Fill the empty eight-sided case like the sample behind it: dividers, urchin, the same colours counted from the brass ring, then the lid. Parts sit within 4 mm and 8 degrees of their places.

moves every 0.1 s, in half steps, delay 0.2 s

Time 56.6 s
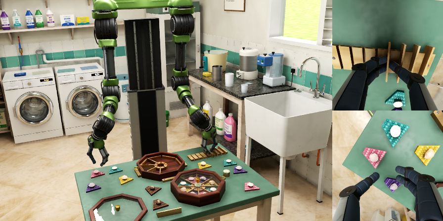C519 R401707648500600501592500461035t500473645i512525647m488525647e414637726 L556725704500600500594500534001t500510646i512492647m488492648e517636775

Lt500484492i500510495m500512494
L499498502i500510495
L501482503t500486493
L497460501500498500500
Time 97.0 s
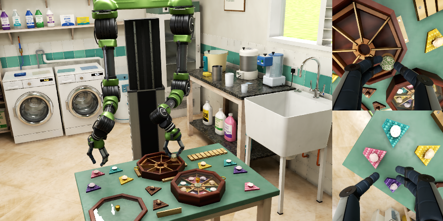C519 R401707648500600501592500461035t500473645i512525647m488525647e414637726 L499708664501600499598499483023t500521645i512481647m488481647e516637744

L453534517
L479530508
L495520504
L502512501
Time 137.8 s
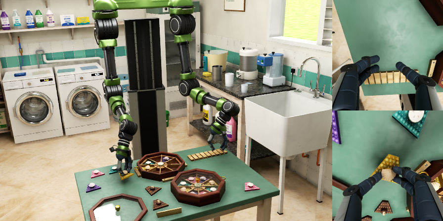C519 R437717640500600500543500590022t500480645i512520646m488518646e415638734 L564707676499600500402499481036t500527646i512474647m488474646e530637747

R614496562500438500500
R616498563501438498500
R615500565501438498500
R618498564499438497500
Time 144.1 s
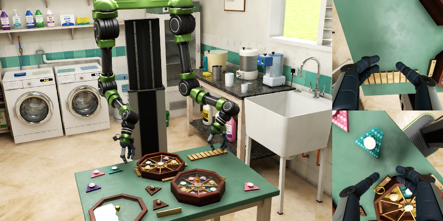C519 R435715669501600500543499590036t500473645i512526646m488526646e403635757 L564707676499600500402499481036t500527646i512474647m488474646e530637747

R427514494499538502500
R458518496499522502500
R482518499
R493514500
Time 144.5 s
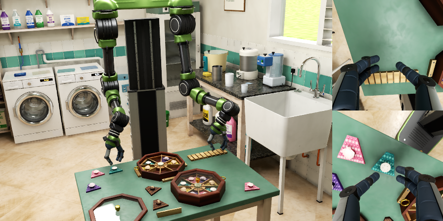C519 R419717668501600501566499575036t500473645i512526646m488526646e407635760 L564707676499600500402499481036t500527646i512474647m488474646e530637747

hold
hold
hold
hold
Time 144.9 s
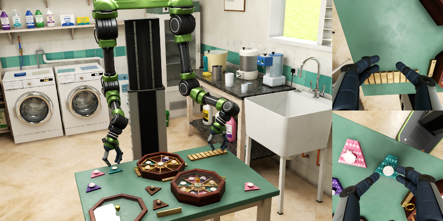C519 R417719667500600500569499572036t500473645i512526646m488526646e408635759 L564707676499600500402499481036t500527646i512474647m488474646e530637747

R503516499t500501500i500499500m500499500
R504530498500502500500t500504499i500497499m500497499
R504538498t500501500i500499500m500499500
R502534501t500503500i500497500m500497500
R500524500t500500501i500498501m500498501
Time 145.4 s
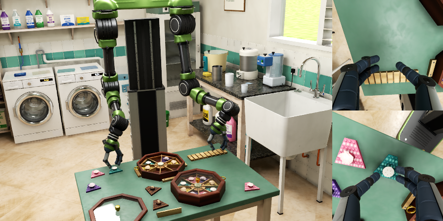C519 R417722667500600501569499572032t500475645i512525646m488525646e408636758 L564707676499600500402499481036t500527646i512474647m488474646e530637747

R499516502t500502500i500499500m500499500
Rt500499500
hold
Rt500504500i500496500m500496500
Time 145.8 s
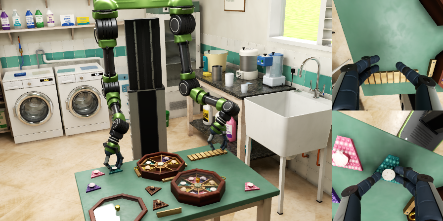C519 R418726666500600500570500572029t500477645i512523647m488523647e409636756 L564707676499600500402499481036t500527646i512474647m488474646e530637747

Rt500503501
Rt500504501
Rt500504500i500501500m500496500
Rt500505500m500501500
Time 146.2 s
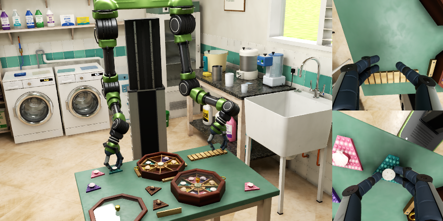C519 R418726666500600500570500572025t500479645i512522647m488521646e409636755 L564707676499600500402499481036t500527646i512474647m488474646e530637747

Rt500502499i500498499m500498499
Rt500504499i500494499m500496499
Rm500495499
R499504506t500504499
R500500504
R498488503
R498468503
R508442502500496500500
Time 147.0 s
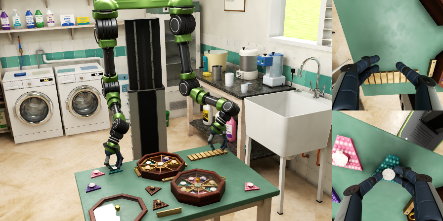C519 R418726666500600500570500572023t500481645i512521646m488520646e409636756 L564707676499600500402499481036t500527646i512474647m488474646e530637747

R528420500500492500500
R560426496500484500500
R595450493500476500500
R622478490500470500500
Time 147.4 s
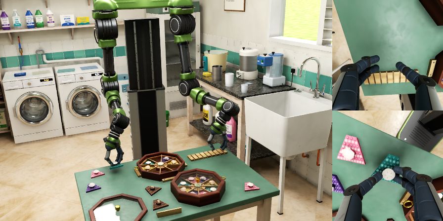C519 R419718666500600500568500573023t500480645i512521646m488520646e408636758 L564707676499600500402499481036t500527646i512474647m488474646e530637747

R637492488500466500500
R640498487501464498500
R640500487501464498500
R639500489501464498500
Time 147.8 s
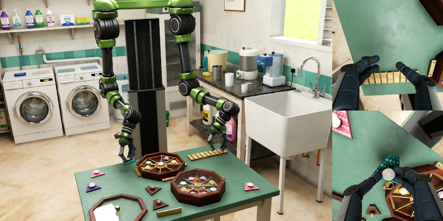C519 R440712665499600500554500584023t500480645i512521646m488520646e406636752 L564707676499600500402500481036t500527646i512474647m488474646e530637747

R641498490501464498500
R641498490499464497500
R639498489499466497500
R637500488499466497500
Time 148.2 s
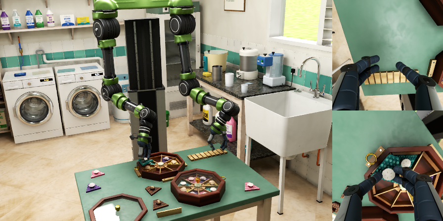C519 R461712663499600500537500593023t500480645i512521646m488520646e411638741 L564707676499600500402500481036t500527646i512474647m488474646e530637747

R636500489501466498500
R624504490501468498500
R603512491501474498500
R570520495501482498500
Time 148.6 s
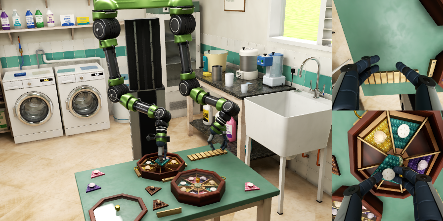C519 R488712660499600500515500599023t500480645i512521646m488520646e423637731 L564707676499600500402499481036t500527646i512474647m488474646e530637747

R538524499499490497500
R513520501
R501516503498498499500
R497508501
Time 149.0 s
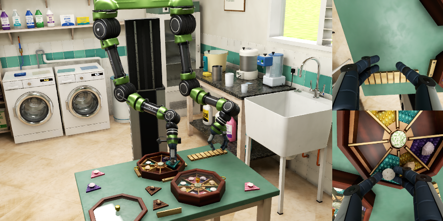C519 R500716659500600501504499600023t500480645i512521646m488520646e434634725 L564707676499600500402499481036t500527646i512474647m488474646e530637747

hold
hold
hold
R500500500
R500502500
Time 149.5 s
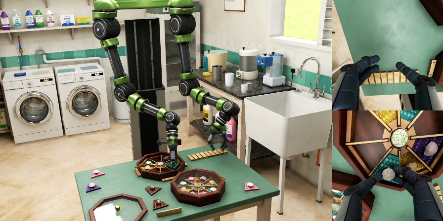C519 R500718659500600500504500600023t500480645i512521646m488520646e434634724 L564707676499600500402499481036t500527646i512474647m488474646e530637747

R500506500
R499512502
R497514501
R496514502
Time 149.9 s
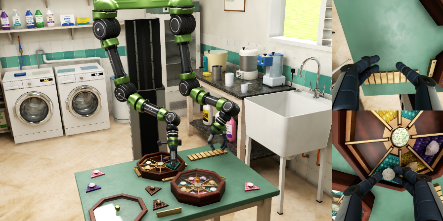C519 R501718659500600500504500600023t500480645i512521646m488520646e435634724 L564707676499600500402499481036t500527646i512474647m488474646e530637747

R496514502
R496514502
R498516503
R498516503
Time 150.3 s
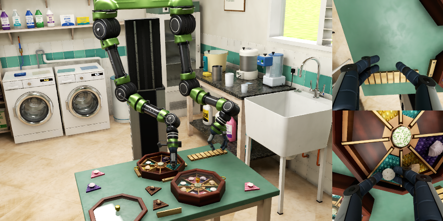C519 R501721659500600500504500600023t500480645i512521646m488520646e436634723 L564707676499600500402499481036t500527646i512474647m488474646e530637747

R499510502
hold
hold
hold
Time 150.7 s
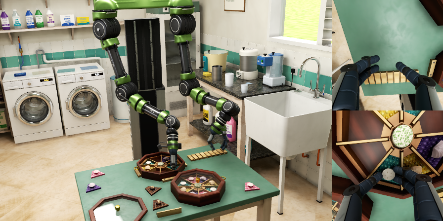C519 R501724659500600500504500600023t500480645i512521646m488520646e436633723 L564707676499600500402499481036t500527646i512474647m488474646e530637747

Rt500504499i500497499m500498499
Rt500501500i500499500m500499500
Rt500499500i500501500m500501500
Rt500498500i500502500m500502500
Rt500498500i500503500m500503500
Rt500498500
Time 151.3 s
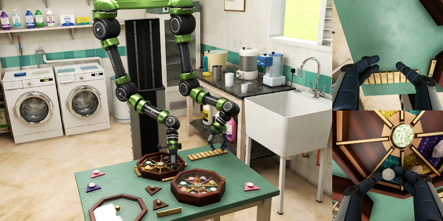C519 R501724659500600500504500600024t500479646i512521647m488520646e437633723 L564707676499600500402499481036t500527646i512474647m488474646e530637747

Ri500503500
hold
R496496502i500503500
R496480502
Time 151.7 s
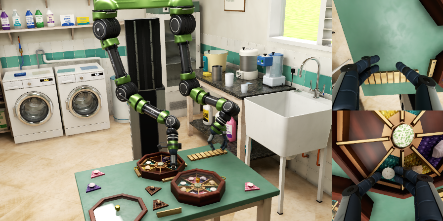C519 R501724659500600500504500600028t500477646i512522646m488522646e437633723 L564707676499600500402499481036t500527646i512474647m488474646e530637747

R492462502t500497500i500506501m500503500
R467454501500506500500i500503501m500503500
R433458503500512500500t500497500i500501500
R400472501500518500500i500499500
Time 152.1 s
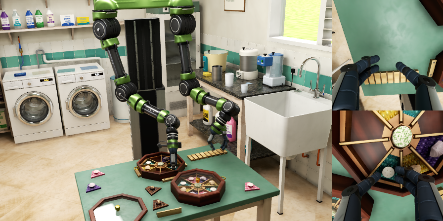C519 R500721659500600500504500600031t500476646i512525646m488523646e435634724 L564707676499600500402499481036t500527646i512474647m488474646e530637747

R376486502500520500500m500501500
R366496503500522500500
R362500502500524500500
R363500501500524500500
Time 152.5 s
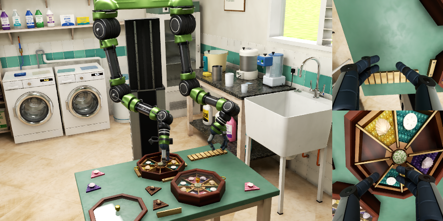C519 R486715659500600500512500599036t500473646i512526647m488526646e424637730 L564707676499600500402499481036t500527646i512474647m488474646e530637747

R363500501499524502500
R365500502499524502500
R364500503499524502500
R364500503500522500500
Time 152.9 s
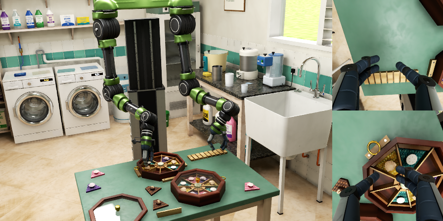C519 R466715659501600500524499597036t500473646i512526647m488526646e413638739 L564707676499600500402499481036t500527646i512474647m488474646e530637747

R364500503500524500500
R365500502499524502500
R365500502501524503500
R365500502501524503500
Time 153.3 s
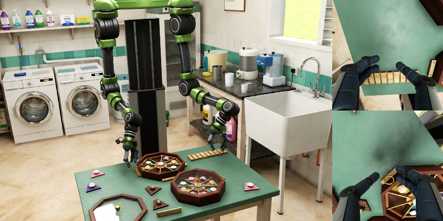C519 R440716659501600501539499592036t500473646i512526647m488526646e408637749 L564707676499600500402499481036t500527646i512474647m488474646e530637747

R365500502499522502500
R366500503499522502500
R371502503499522502500
R388506501499520502500
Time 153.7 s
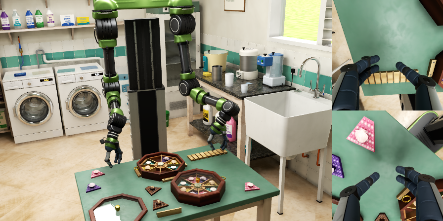C519 R417716659501600501552499585036t500473646i512526647m488526646e411636755 L564707676499600500402499481036t500527646i512474647m488474646e530637747

R411510501499516502500
R443514502
R472516500
R490516501
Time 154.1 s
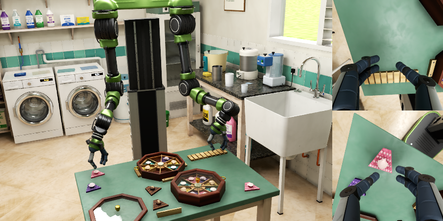C519 R397717659501600500562499579036t500473646i512526647m488526646e415636755 L564707676499600500402499481036t500527646i512474647m488474646e530637747

R497512501
hold
R499502502
hold
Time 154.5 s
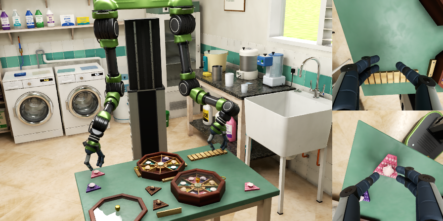C519 R393719659501600500563499578036t500473646i512526647m488526646e415637754 L564707676499600500402499481036t500527646i512474647m488474646e530637747

hold
R501514498500502500500t500502500i500498500m500499500
R504528498t500505498i500496499m500497499
R504536498t500502500i500499500m500499500
R502532501t500504499i500497499m500497499
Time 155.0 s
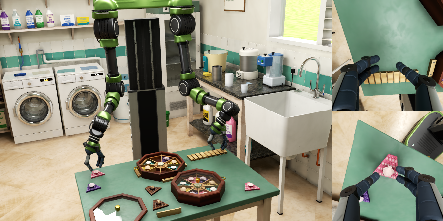C519 R393720659500600500563500578035t500473646i512526647m488526646e415637753 L564707676499600500402499481036t500527646i512474647m488474646e530637747

R499524502t500499500i500499500m500500501
R499514502t500503500i500497500m500498500
Rt500503501i500496501m500497501
R499504502
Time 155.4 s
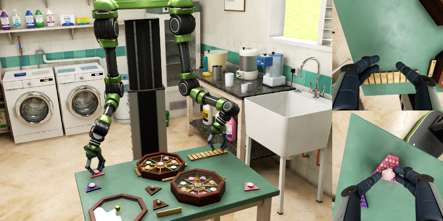C519 R394726658500600500564499577029t500477645i512523646m488524646e415637751 L564707676499600500402499481036t500527646i512474647m488474646e530637747

Rt500504500i500496500m500496500
Rt500505500i500495500m500495500
Rt500499500i500499500m500495500
Rt500499500m500499500
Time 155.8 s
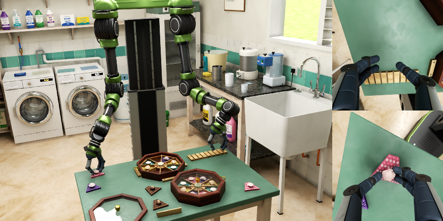C519 R394726658500600500564500577023t500480645i512520647m488521647e415637750 L564707676499600500402499481036t500527646i512474647m488474646e530637747

Rt500503499i500497499m500498499
Rt500507498i500496499m500497499
hold
Ri500495499
R500500504t500505499
R500494504
R500476504
R502456504500502500500
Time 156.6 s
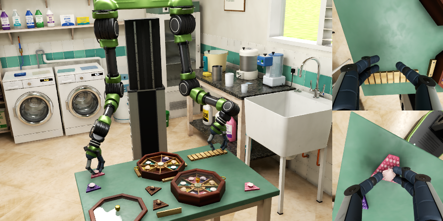C519 R394726658500600500564500577020t500482645i512519646m488519646e415637750 L564707676499600500402499481036t500527646i512474647m488474646e530637747

R514430508500518500500
R532420512500538500500
R560436517497568501500
R581464515494592499500
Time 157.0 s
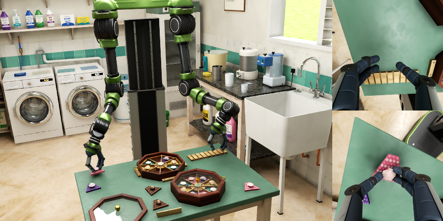C519 R394720658500600500566499576020t500482645i512519647m488519646e415637753 L564707676499600500402499481036t500527646i512474647m488474646e530637747

R598486507486612496500
R605492499481620493500
R611494496480624486500
R617494499483624481500
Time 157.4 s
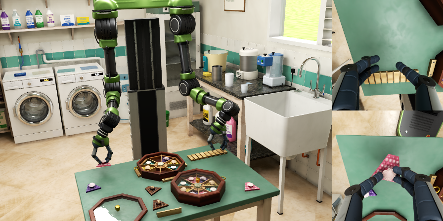C519 R404712661501600498589500545020t500482645i512519647m488519646e412637752 L564707676499600500402499481036t500527646i512474647m488474646e530637747

R624494503487624474500
R627496509492622470500
R631496519498620464500
R631498526503620463500
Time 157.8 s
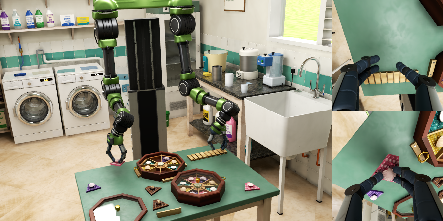C519 R426711660503599483594492466020t500482645i512519647m488519646e412638743 L564707676499600500402500481036t500527646i512474647m488474646e530637747

R628498538511620462500
R621500550519620464500
R614500562525622469500
R608502568530622476500
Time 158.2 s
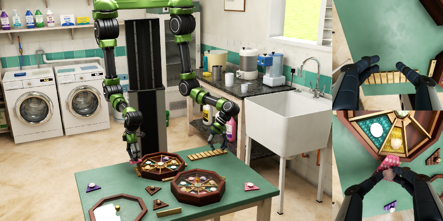C519 R449710663508597478546477414020t500482645i512519647m488519646e414638737 L564707676499600500402499481036t500527646i512474647m488474646e530637747

R598504574532622484500
R586506578533618491500
R564514577530604501500
R541524568526584506500
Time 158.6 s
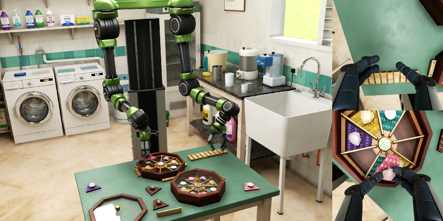C519 R465711672509598484484486402020t500482645i512519647m488519646e414638738 L564707676499600500402499481036t500527646i512474647m488474646e530637747

R522528545519556507500
R511528525
R504522509
R501514503
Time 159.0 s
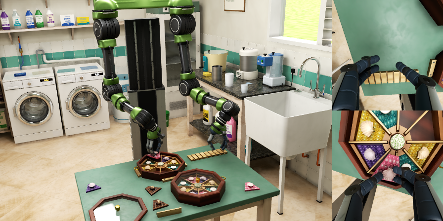C519 R476714686500600499430499429020t500482645i512519647m488519646e412638740 L564707676499600500402499481036t500527646i512474647m488474646e530637747

hold
hold
R499500502
hold
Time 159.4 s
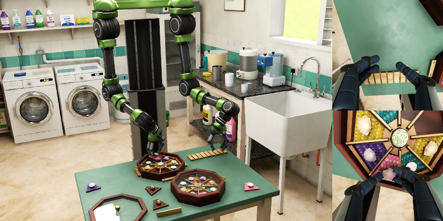C519 R476717687500600501427501432020t500482645i512519647m488519646e413638740 L564707676499600500402499481036t500527646i512474647m488474646e530637747

hold
R498500503500504500500
R498502503500506500500
R497506505
R498512503
R497514501
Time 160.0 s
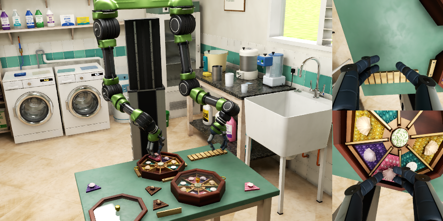C519 R476718687500600501426501433020t500482645i512519647m488519646e412638740 L564707676499600500402499481036t500527646i512474647m488474646e530637747

R499514497
R498514499
R500516500
R499518502
